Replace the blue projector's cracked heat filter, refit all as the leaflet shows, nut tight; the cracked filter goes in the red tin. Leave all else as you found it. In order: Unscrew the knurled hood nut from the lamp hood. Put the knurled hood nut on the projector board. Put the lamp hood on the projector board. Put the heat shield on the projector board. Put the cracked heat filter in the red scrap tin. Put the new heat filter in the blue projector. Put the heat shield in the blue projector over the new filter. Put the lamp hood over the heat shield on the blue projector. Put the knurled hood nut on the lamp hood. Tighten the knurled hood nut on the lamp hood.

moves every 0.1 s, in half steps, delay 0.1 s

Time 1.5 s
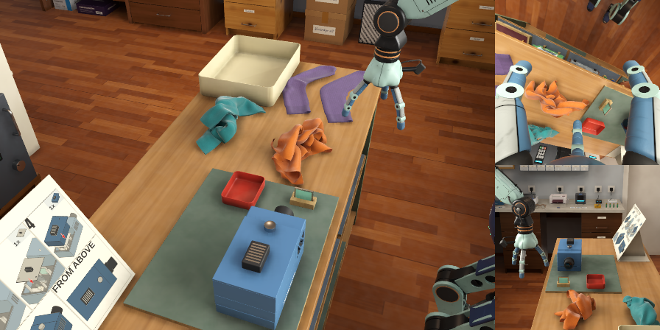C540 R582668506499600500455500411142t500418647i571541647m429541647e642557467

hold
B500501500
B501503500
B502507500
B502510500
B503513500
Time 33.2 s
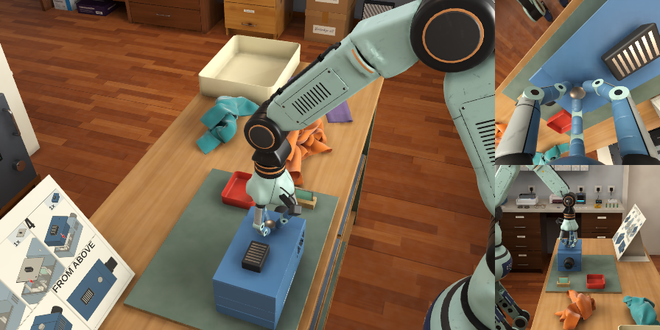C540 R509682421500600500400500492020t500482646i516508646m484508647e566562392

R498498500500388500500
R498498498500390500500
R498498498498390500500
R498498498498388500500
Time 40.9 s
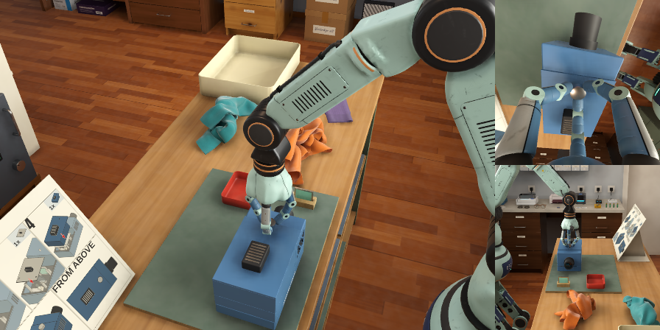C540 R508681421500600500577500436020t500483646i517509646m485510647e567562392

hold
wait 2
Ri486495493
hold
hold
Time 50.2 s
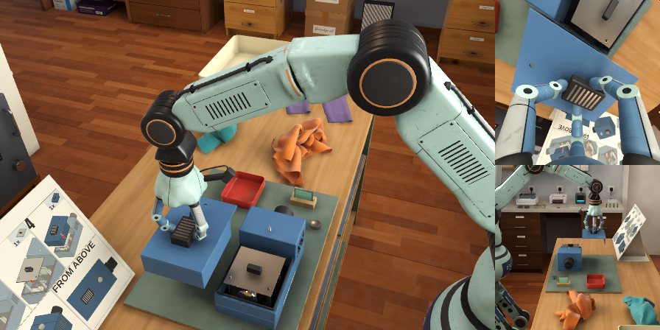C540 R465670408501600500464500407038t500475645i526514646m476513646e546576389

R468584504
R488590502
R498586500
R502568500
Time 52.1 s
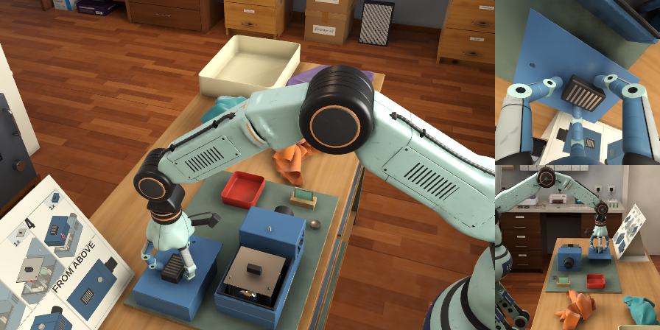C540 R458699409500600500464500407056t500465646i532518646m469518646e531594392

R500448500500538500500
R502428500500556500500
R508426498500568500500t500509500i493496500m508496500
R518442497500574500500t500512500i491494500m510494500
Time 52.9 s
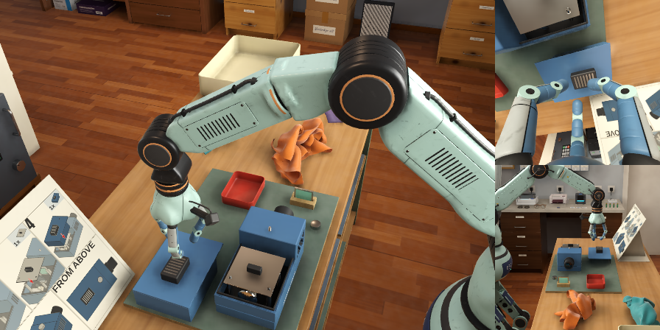C540 R464680408499600500406499466034t500476647i523513646m478513646e541581390

R541498490500576500500t500508497i491495497m510494496
R543496490502578500500t500501500i499500500m501499500
R543496490500578500500t500506498i493496497m507495497
R541496490500576500500t500496502i502502502m496502502
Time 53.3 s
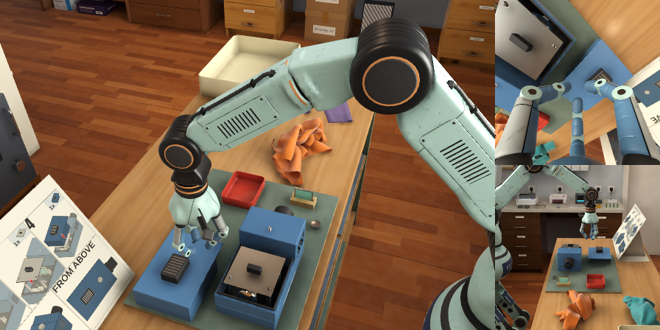C540 R474679406500600500403499524022t500481645i518510645m484509644e547574388

R543496490500578498500
R543496490500578498500
R541496490500578500500i502501501
R541496490500578500500
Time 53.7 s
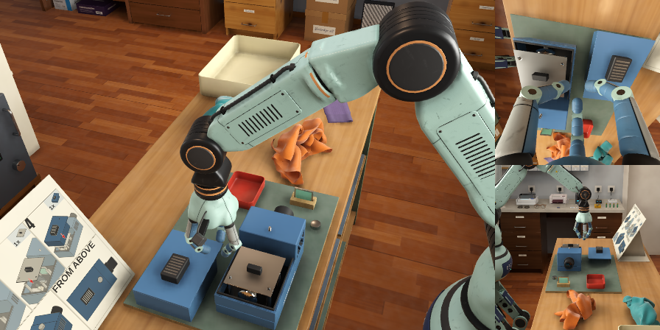C540 R483678403500600500432500573028t500478647i519511646m481511646e553569387

R543496490500578500500
R543496490500578500500
R541496490500576498500
R539496490500574498500
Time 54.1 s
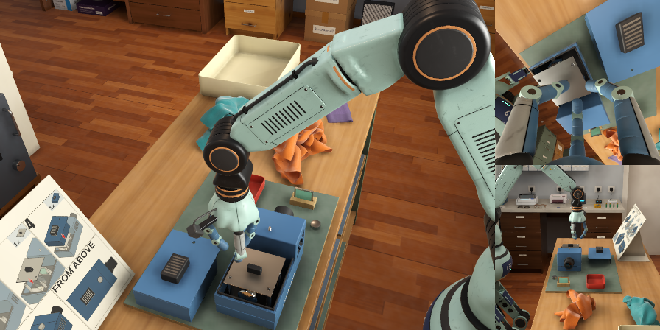C540 R492677401499600500485500599029t500477647i520512647m480511646e560564386

R535502491502568500500
R525514493502546500500
R514520497500526500500
R506516499
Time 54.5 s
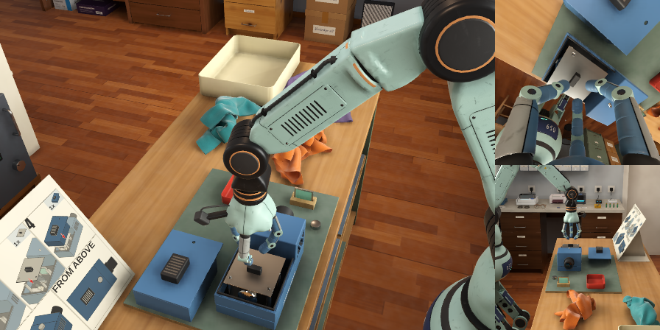C540 R499678399500600501531500595029t500477647i520512647m480511646e565561385

hold
hold
hold
hold
hold
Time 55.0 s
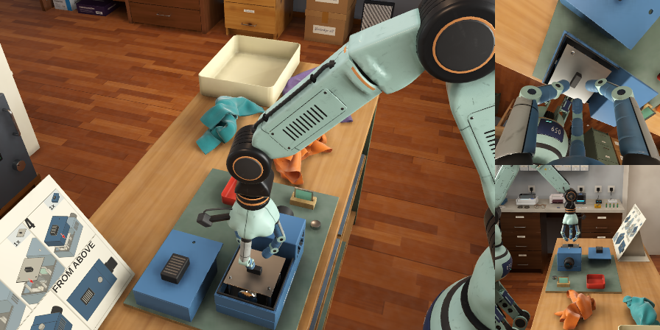C540 R500680399500600500536500593029t500477647i520512647m480511646e564561385

hold
R500520500500502500500
R502540500
R502544500
R502534500
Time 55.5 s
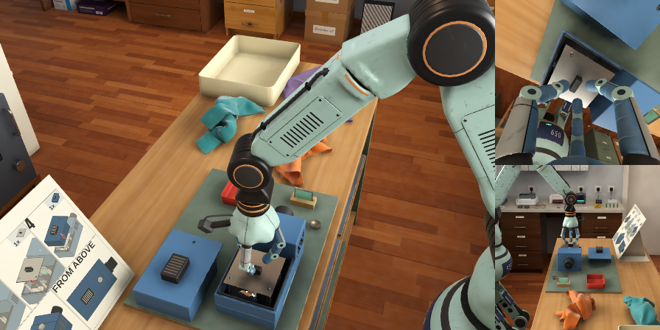C540 R500686399500600500536500593029t500477647i520512647m480511646e562563385

R500518500
hold
hold
Rt500506500i496497500m504498500
hold
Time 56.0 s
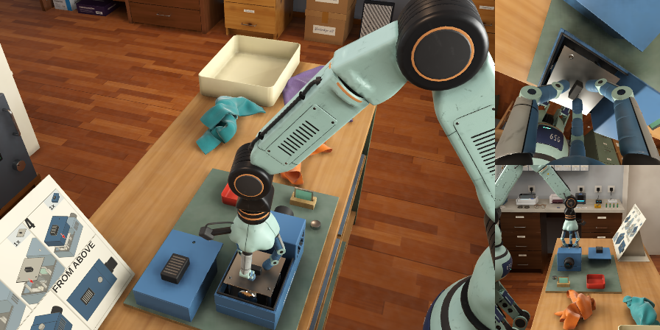C540 R500689399500600500536500593029t500477647i520512647m480511646e559565386

Ri495497500
Rt500506500i495497500m504498500
Rt500506500i495497500m504498500
Rt500501499i500500499m502499500
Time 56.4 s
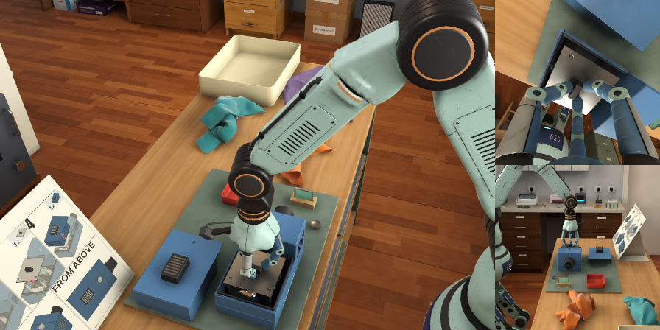C540 R500689399500600500536500593020t500483647i516509647m484509647e559565386

Rt500504497i495497497m503497498
R500502500500500498500t500507496i492494495m507495496
hold
Rt500508497
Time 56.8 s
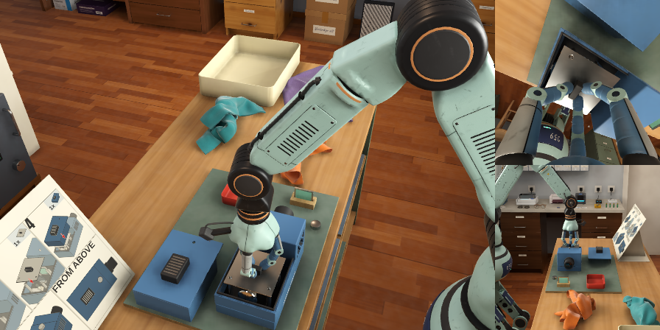C540 R500689399501600500536500593014t500484647i511508646m487509646e559565386

Ri497494498m503495498
Rt500507497
Rm502494498
R500496500
R500486500
R500472502
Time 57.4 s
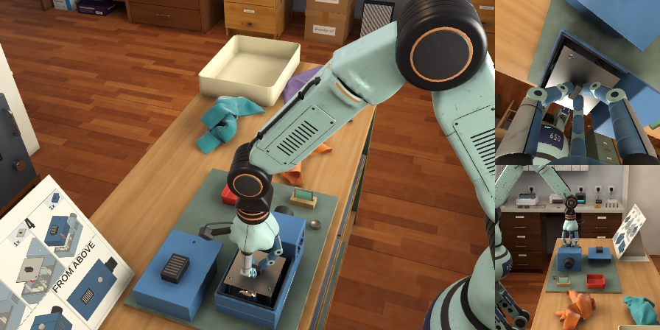C540 R500689399501600500536500593013t500484647i510508646m489508645e559565386

R499452504i499493498m501495498
R493442514
R478456543
R461478573
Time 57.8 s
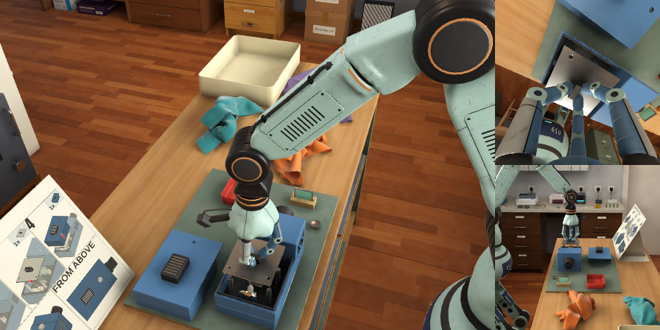C540 R500680400500600500536500593013t500484647i511507646m489508645e564562385

R454494589
R453500591t500508496i499494498m500494499
R453502591
R453502593
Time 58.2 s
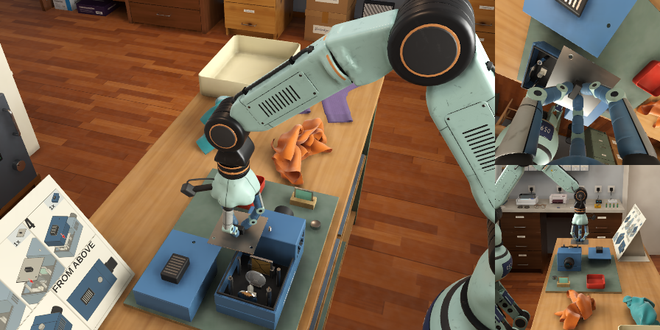C540 R491677418501600500536500593013t500484647i511507646m489508645e558567392

R455502590
R454506589t500508497i495496497m505497498
R455522584
R460542577500500502500
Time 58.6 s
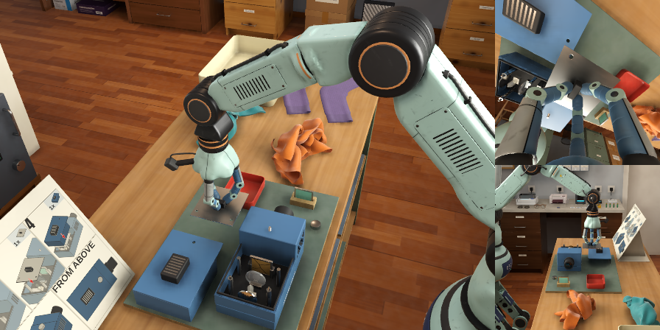C540 R480677438501600500536500593013t500484647i511507645m488507645e549577402

R474570552
R487590525
R496598509
R500594500m502496498
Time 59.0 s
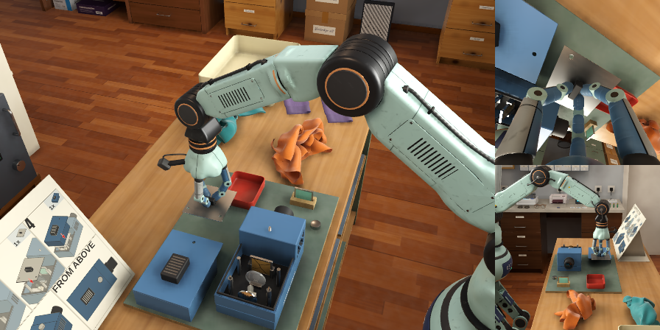C540 R474691450501600499536501593011t500484647i509508645m490508645e541591410

R502578498
R502558498
R500538498
R500526500
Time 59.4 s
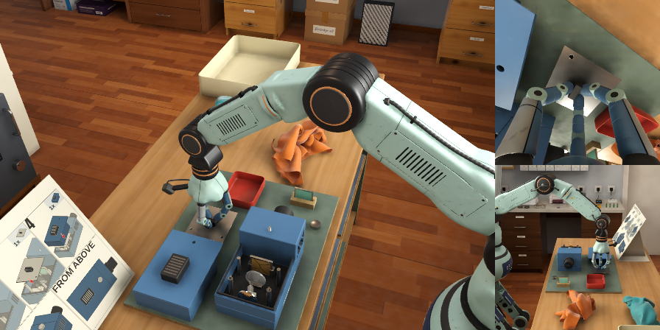C540 R474708450500600500536500593011t500484647i509508645m490508645e536600413

R500512500
Ri497494498m501495498
hold
hold
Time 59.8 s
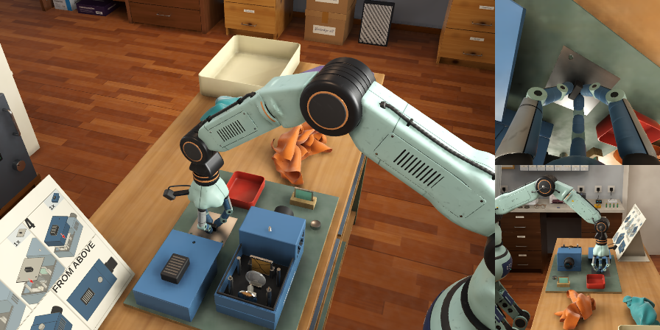C540 R474712450500600500536500593012t500484647i510509645m490509645e536601413

Rt500504498i499497499m501497499
Rt500501500i500500499m501500500
R500500500t500498500i502501500m498501500
Rt500496500i504502500m496502500
Rt500494500i507502501m493502501
Ri508502501m492502501
hold
R500492500t500499500m497500501
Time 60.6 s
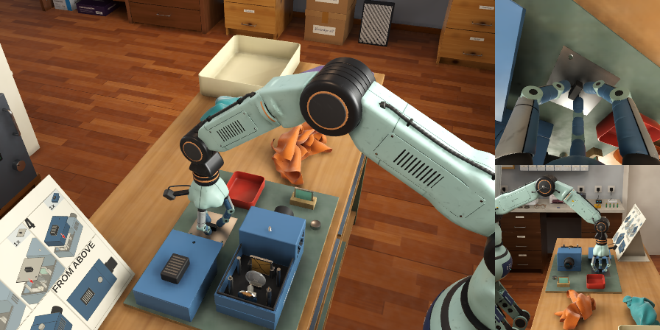C540 R474712450500600500536500593025t500478647i516511646m483511645e536601413

R500470500i502500501m499500501
R500442500
R500414500
R504402497
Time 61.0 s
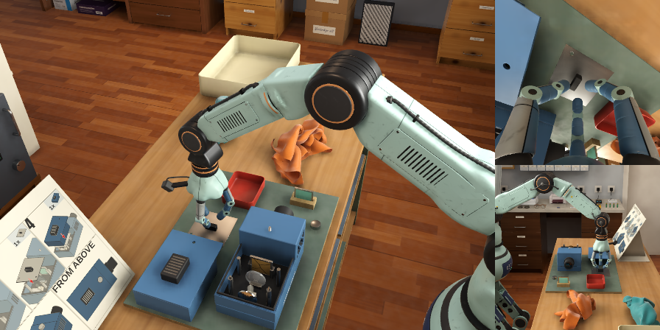C540 R474703450500600500536500593028t500478647i519511647m481511646e537598412

R508398488
R521410471502500498500t500502499i498499499
R538434446504500497500t500506498i494497498m505497498
R551460427504500497500t500501500i499499500m500499500
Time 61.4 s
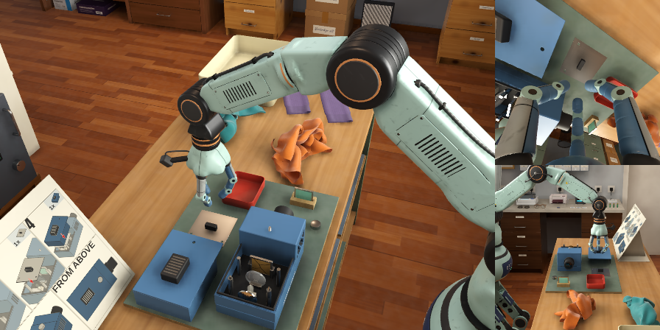C540 R478682445500600501536499593027t500479647i519511646m481511646e544585407

R559480415504500497500t500503499i496498498m504497498
R560492413504500497500t500500501i500500501m500500501
R561494415504500497500t500502499i498499499m502499499
R562496412504500497500t500504498i495497498m505497498
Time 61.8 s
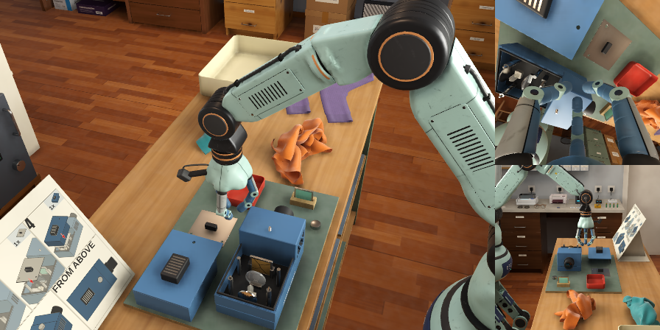C540 R490678427501600505536495593020t500482646i515509646m484509646e555570396

R561496415504500497500t500501500i500500501m500500501
R551504429t500503499i497498499m503498499
R533520453502500498500t500504499i496498498m504498498
R519528474t500498501i502501501m499501501
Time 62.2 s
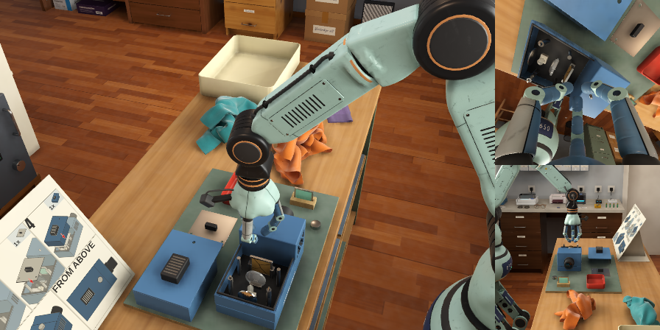C540 R502679411502600507536492593015t500484645i513508645m486508645e564562387

R506520491m497502502
R502508498
hold
hold
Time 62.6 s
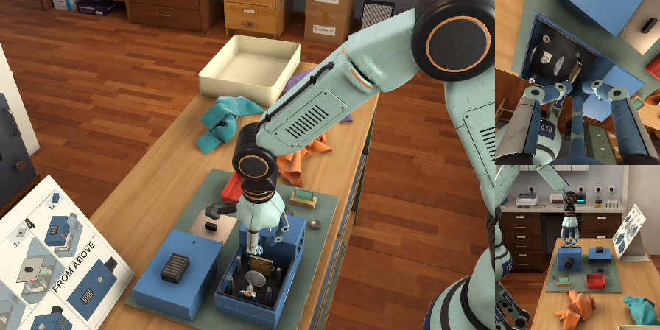C540 R504682408503600508536492593019t500482646i515509646m485509646e564562387

hold
R500518500
R500538500
R500546500
R500544500
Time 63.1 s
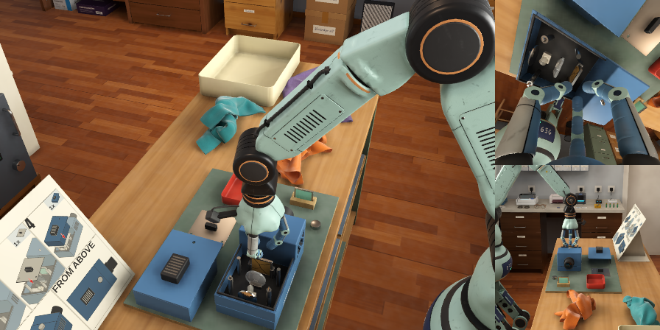C540 R504686408503600508536492593020t500482646i515509646m485509646e561563387

R502538500
R502530500
R500516500
hold
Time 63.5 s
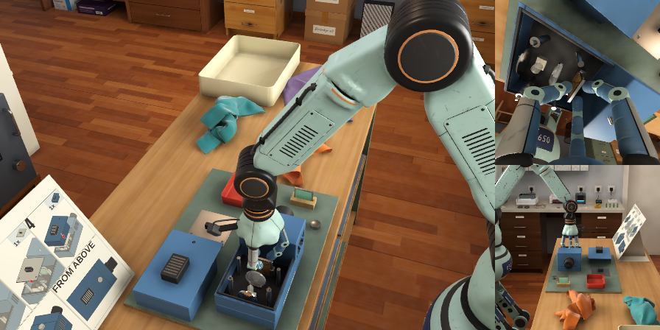C540 R504695408503600508536492593020t500482646i515509646m485509646e556567389

hold
Rt500504500i496498500m504498500
hold
Rt500504500m504498500
Rt500504500i496497500m504497500
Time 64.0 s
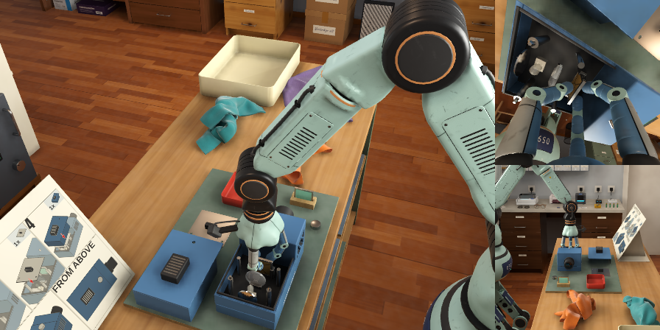C540 R504695409503600508536492593015t500485646i513508647m487508647e556567389

Rt500504500i496498500m504497500
Rt500504500i496497500m504497500
Rt500499500i495497500m505497500
Ri495497499m506497499
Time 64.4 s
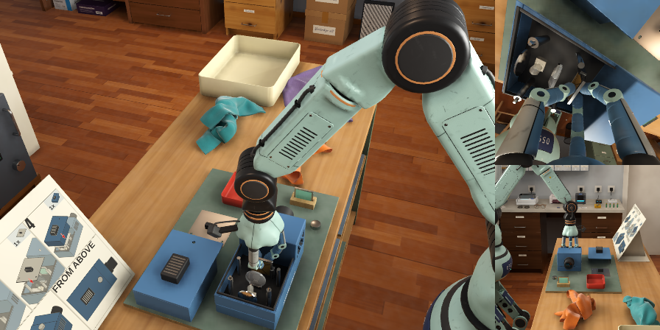C540 R504695408503600508536492593008t500488647i510506647m490506647e556567389

Ri494496499m506496499
Rt500506498i496497497m504497497
Rt500510496i492495494m507495494
Rm508495494
Ri492495495
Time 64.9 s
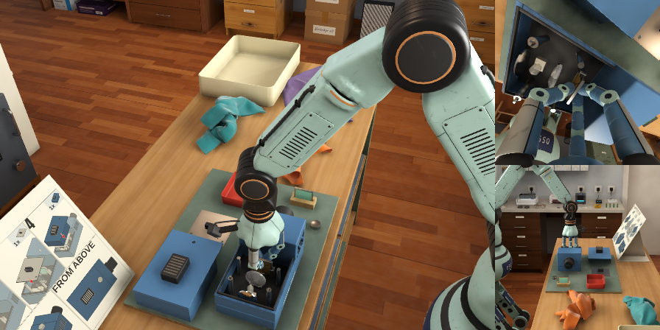C540 R504695409503600508536492593003t500487647i507504647m493504647e556567389

hold
hold
R500482500
R500462500498500498500
R500446500496500501500
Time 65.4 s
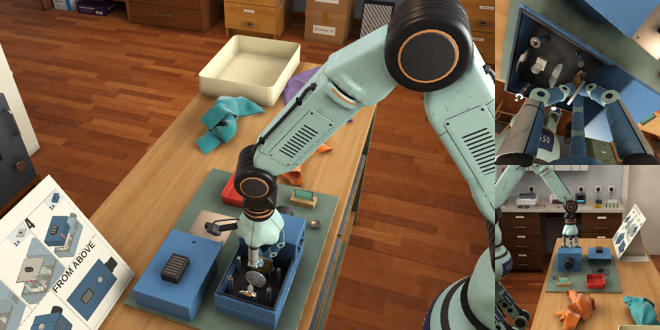C540 R504693408503600507536492593002t500488647i506505646m494505646e557567389

R500438502494500501500
R499422506492500502500
R497412515491500504500
R496436544
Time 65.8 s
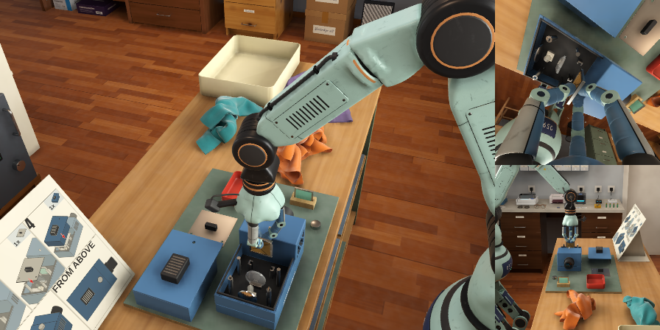C540 R504677409501600503536497593002t500488647i506505646m494505646e565561387

R491464577496500501500
R486488594
R485500601
R487506598502500500500
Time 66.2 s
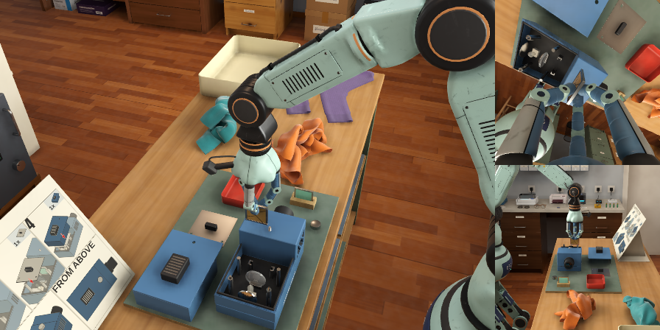C540 R502670426500600499536500593002t500488647i506505646m494505646e567561391

R489510598506500499500
R489520598511500496500
R486528594515500495500
R485538591521500492500
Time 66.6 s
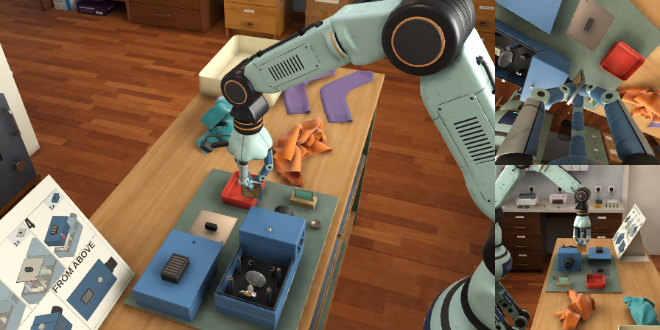C540 R499673447503600504536495593002t500488647i506505646m494505646e561568401

R488546584525500491500
R488552582529500490500
R488554582531500490500
R487552578529500492500
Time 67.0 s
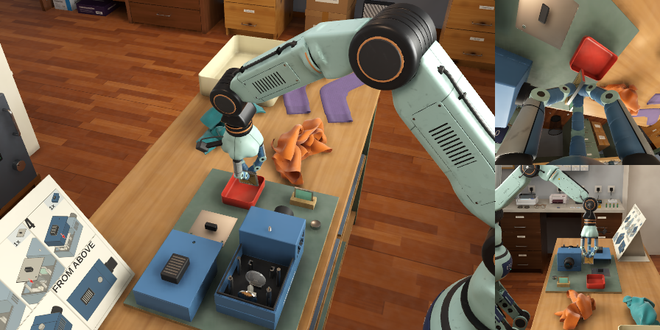C540 R497683467510597521535477591002t500488647i506505646m494505646e552578409

R487548570527498493500
R490538555521498494500
R493526536515500495500
R497512517
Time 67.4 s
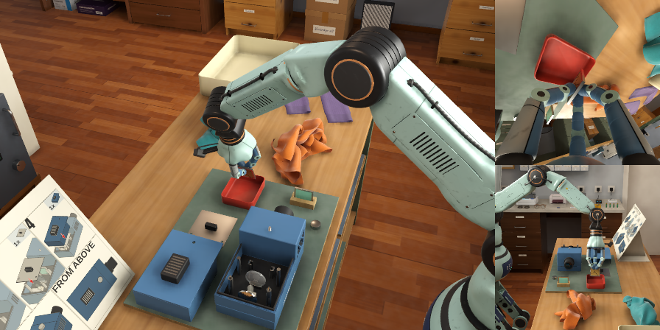C540 R495692481515592536533460586002t500488647i506505646m494505646e545589414

hold
R500500500
hold
R500504500
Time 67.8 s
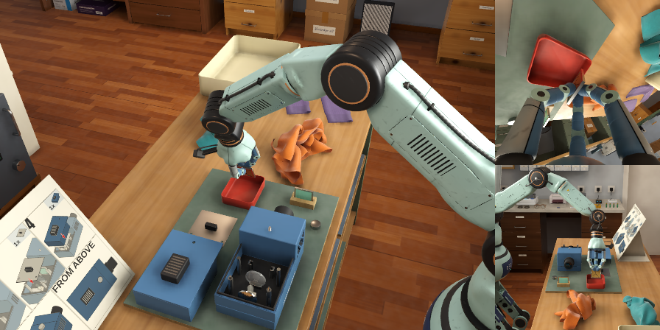C540 R495693483516591539533458585002t500488647i506505646m494505646e544591415

R503520505
R506536509
R504540507
R502538502
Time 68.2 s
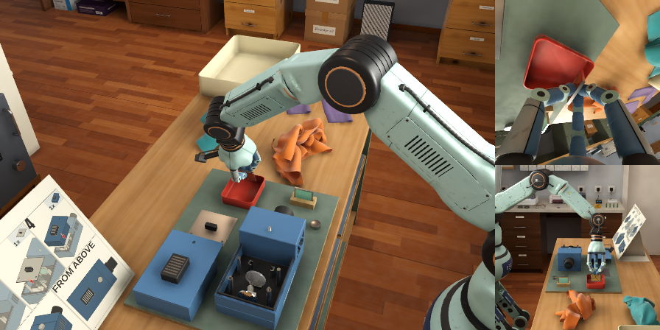C540 R495698484516591539533458585002t500488647i506505646m494505646e543593416

R499532494
R496524489
R495520485
R495516485
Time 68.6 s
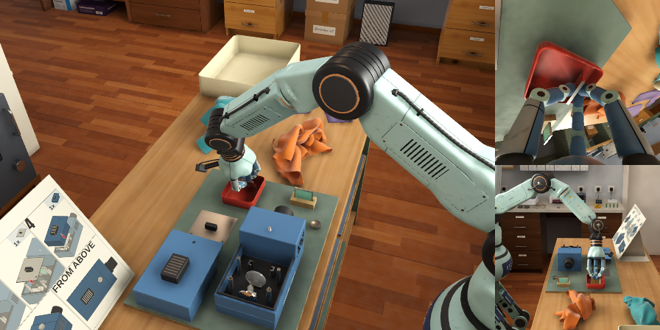C540 R495704482516591539533458584002t500488647i506505646m494505646e541596417

R496512491500498500500
R499508496t500509496
hold
hold
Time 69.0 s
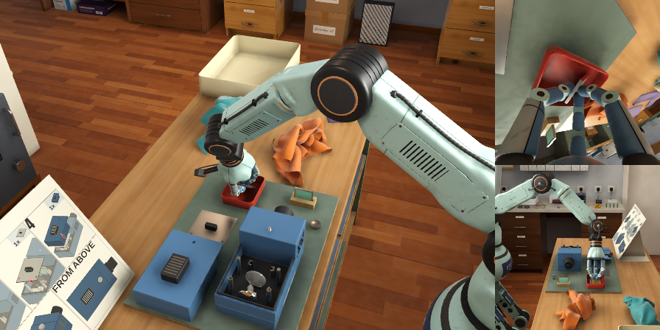C540 R494706481516591540533457584004t500487647i506506646m494506646e540597416

R500500500500500500500
hold
hold
hold
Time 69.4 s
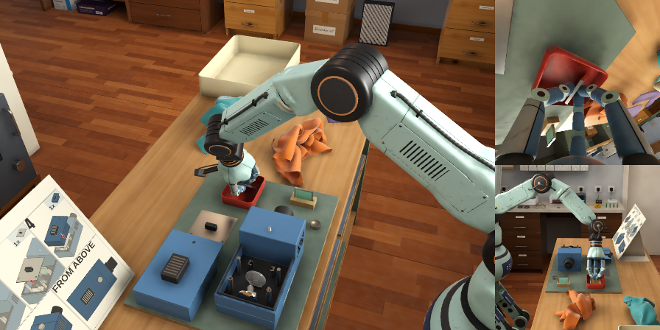C540 R494706481516590540533457584004t500487647i506506646m494506646e540597416

R500500500500500500500
hold
hold
Ri494493495
